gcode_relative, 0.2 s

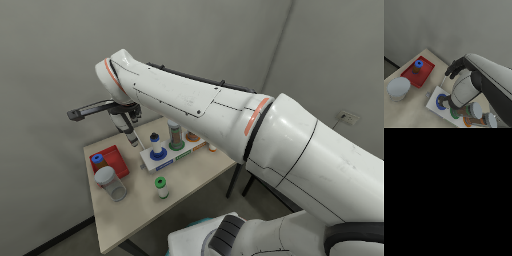R 457 253 232, 1 -1 -100, 93 38 1, 74, tips 21 19 177, 34 114 178, 9 114 178, -14 57 94, -30 55 84. Camera 21 134 609, 72 -21 -67, -28 -96 0

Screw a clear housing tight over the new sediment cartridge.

G91 G1 X-31.6 Y31.8 Z4.9 A-0.5 B-0.2 C3.7 S75.0
